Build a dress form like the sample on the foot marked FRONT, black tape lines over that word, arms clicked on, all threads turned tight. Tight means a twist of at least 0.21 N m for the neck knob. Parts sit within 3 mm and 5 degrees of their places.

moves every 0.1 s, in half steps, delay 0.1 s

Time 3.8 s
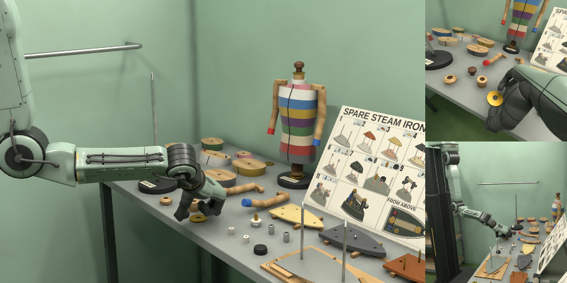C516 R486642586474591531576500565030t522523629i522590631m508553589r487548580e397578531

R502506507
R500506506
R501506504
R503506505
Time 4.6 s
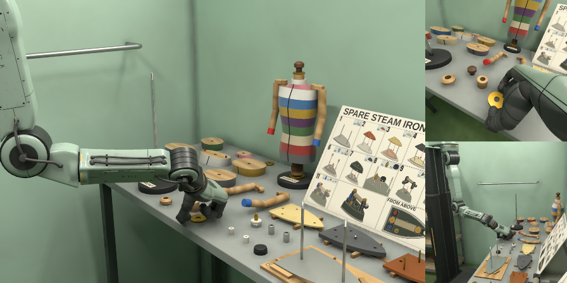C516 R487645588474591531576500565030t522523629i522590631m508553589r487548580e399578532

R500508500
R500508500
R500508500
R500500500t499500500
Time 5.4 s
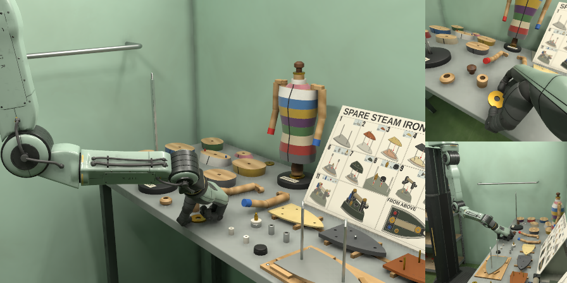C516 R487646588474591531576500565029t522523629i522590630m508553589r487548580e399578532

hold
hold
Rt501504500i500496500
R498502500
Rt501504500i501495500
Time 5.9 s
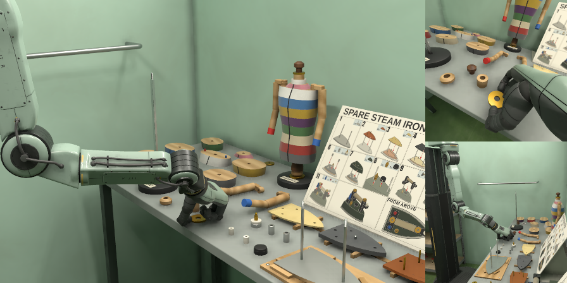C516 R487646588474591531576500565025t522526629i522587630m508553589r487548580e399578532

R500502500t500503500i500499500
Rt500501499i500498499
Rt500503499i500496499m500500497r500500497
Rt500504499m500500496r500500496
Rt500505499i501495499
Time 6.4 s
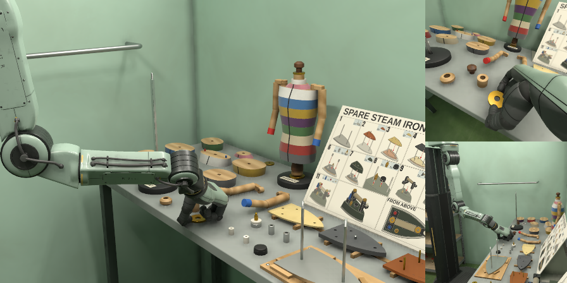C516 R487646588474591531576500565025t522525629i522586630m508553587r487548577e399578532

Rm500500496r500500496
Rm500500496
Rm500500496r500500497
Rm500500496r500501497
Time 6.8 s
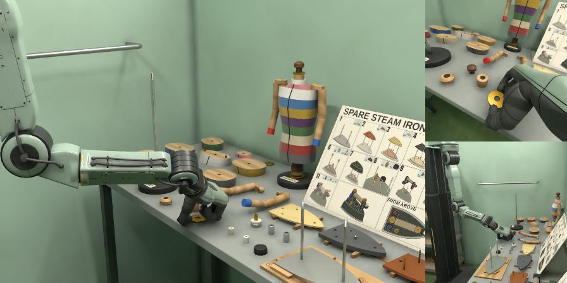C516 R487646588474591531576500565025t522526629i523586630m508553582r487548573e399578532

R500500500
R500476502m500500497r500501497
R499442504m500500497r500501497
R495416513
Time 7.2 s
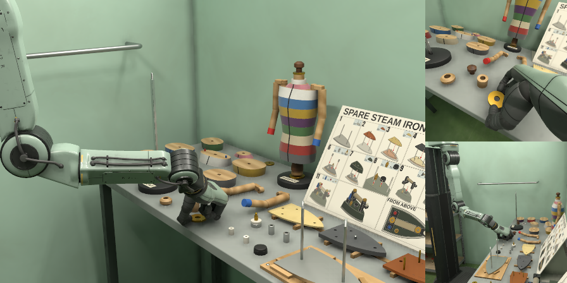C516 R487642588474591531576500565025t522526629i523586630m508553578r486549570e398578532

R487408526m500501498r500502498
R481410543
R476416554500500502500
R475418560
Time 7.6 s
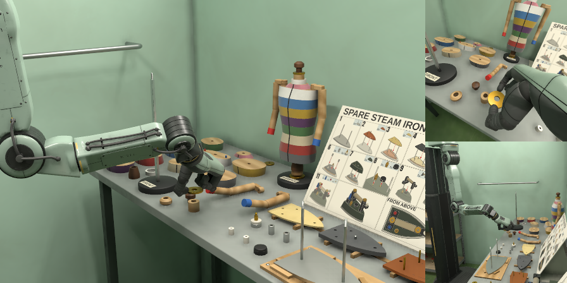C516 R483620597474592531577500564025t522526629i523586630m508554576r486552567e396578532

R472420561502502500500
R472422561
R472422561
R474422562
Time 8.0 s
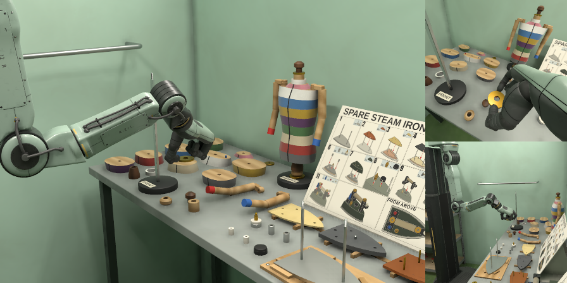C516 R477603611475592531577500563025t522526629i523586630m508554576r486552567e398578534

R474422564
R474420564500502502500
R472420561
R472422561
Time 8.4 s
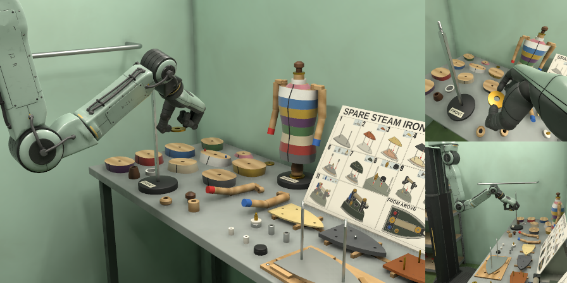C516 R471585625475592531578500562025t522526629i523586630m508554576r486552567e405577541

R472422561502500500500
R472422561
R474422562
R475426558500500500500
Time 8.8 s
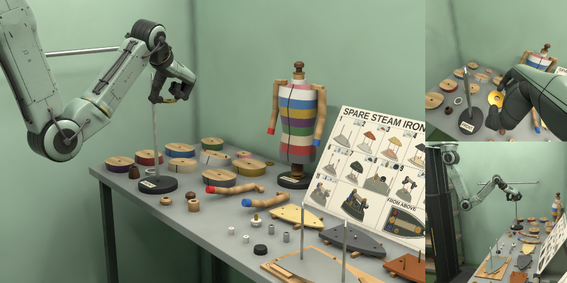C516 R466570637475591532578500562025t522526629i523586630m508554576r486552567e413574552

R477434552
R481446543
R485458533501500502500
R491474518
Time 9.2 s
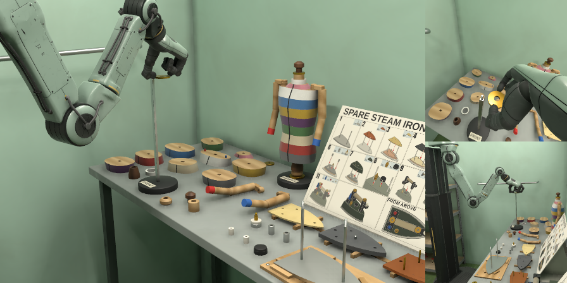C516 R462556648475592532579500562025t522526629i523586630m508554576r486552567e418569564

R497490505
R500498500
hold
hold
hold
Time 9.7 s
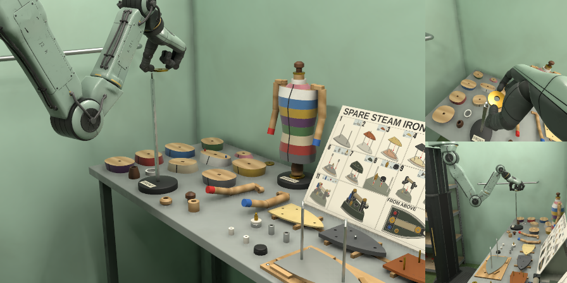C516 R461554650474591532579500562025t522526629i523586630m508554576r486552567e419568565

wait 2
R483500504500500498500
R467502510501502496500
R467504510501502496500
R478504507503500497500
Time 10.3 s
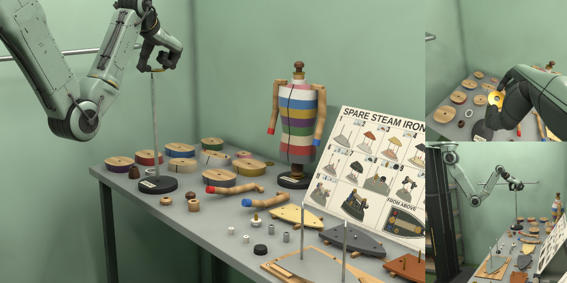C516 R456555651477592533579498561025t522526629i523586630m508554576r486552567e415569565

R491502502
R498502500
hold
hold
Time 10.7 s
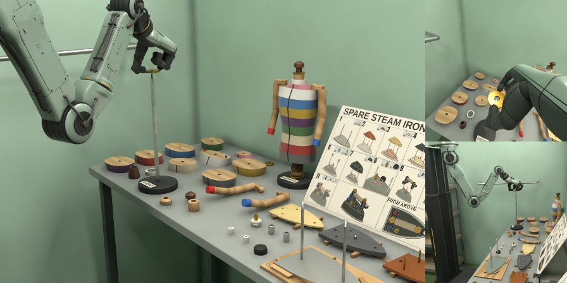C516 R455555652477591534579497561025t522526629i523586630m508554576r486552567e414570564

hold
R500504500
R500508500
R500510500
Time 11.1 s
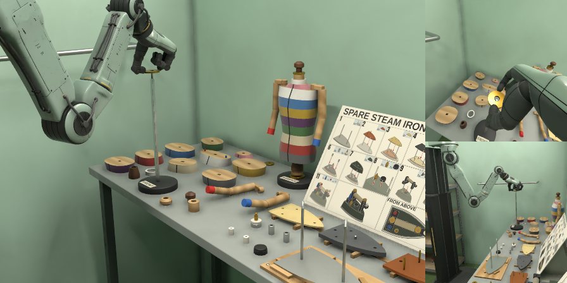C516 R454556652477591534579497561025t522526629i523586630m508554576r486552567e414570563

R500510500
R500508500
R500508498
R500510498
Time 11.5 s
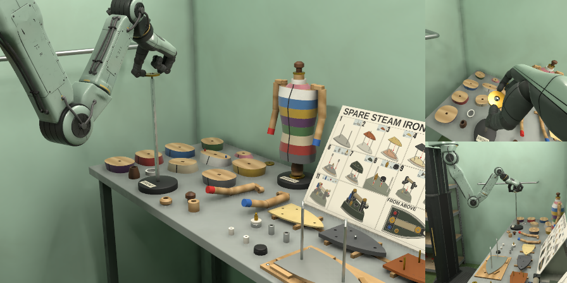C516 R454558652477591534579497561025t522526629i523586630m508554576r486552567e413571562

R500510500
R500510500
R500510500
R500510500
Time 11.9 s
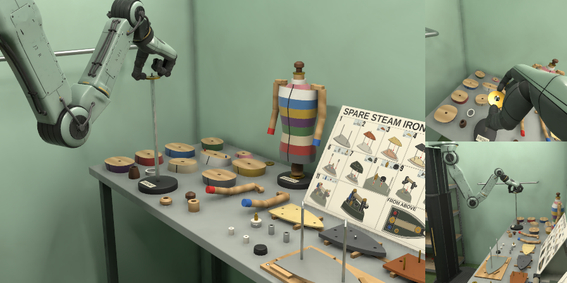C516 R455561652477591534579497561025t522526629i523586630m508554576r486552567e412572560

R500508500
hold
hold
hold
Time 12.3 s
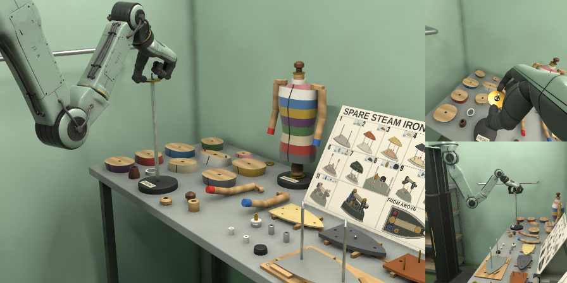C516 R455562652477591534579497561025t522526629i523586630m508554576r486552567e411572560

R500524498
R500550498
R500574500t501505498i500496499
R500590500
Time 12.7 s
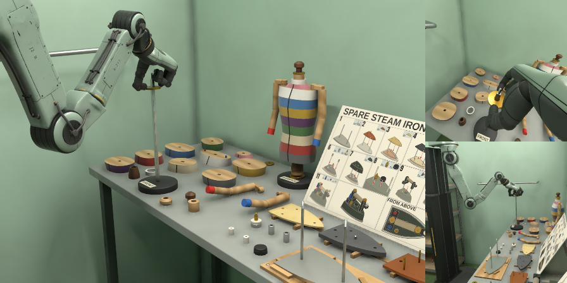C516 R455572652477591533579497561025t522526629i522586630m508554576r486552567e408574554

R498604500
R500608498
R500610498
R500610498
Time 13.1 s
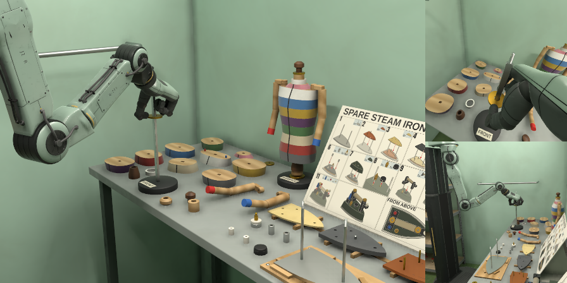C516 R455596652477591533579498562025t523526629i522586631m508554576r486552567e401577545

R500610500
R500610500
R500608498
R500606498
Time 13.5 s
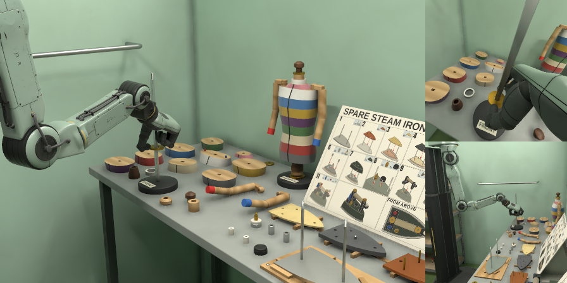C516 R455623652477591533579498562025t523526629i522586631m508554576r486552567e398578540

R500596498
R500582498
R500562498
R502540500
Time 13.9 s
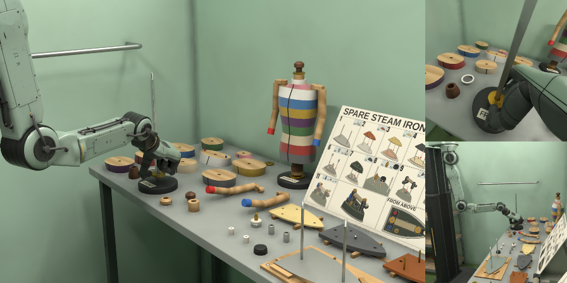C516 R454639651477591533579498561025t523526629i522586631m508554576r486552567e398578540

R502518500
R500506500t500503500i500496499
Rt500501500i500499500
Rt500499500i500501500
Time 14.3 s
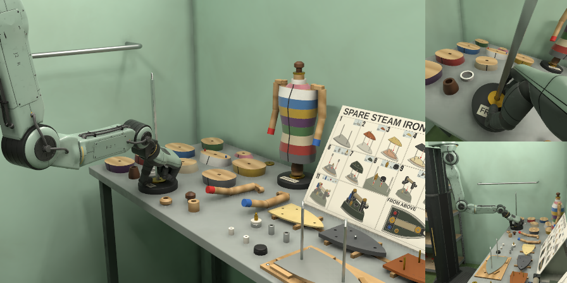C516 R455641651477591534579497561025t523526629i522586631m508554576r486552567e398578540

hold
Rt500499500i500502500
Rt500498500
Rt499496501i499503500
Rt499496501
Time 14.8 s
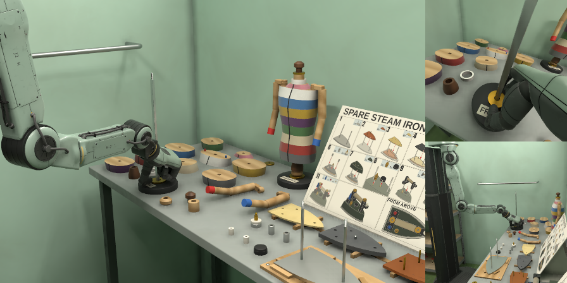C516 R455641651477591534579497561028t523524629i522589631m508554576r486552567e398578541

Rt499496501
Ri500501500
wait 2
R517484473500504500500
R533468449500510500500t499498501
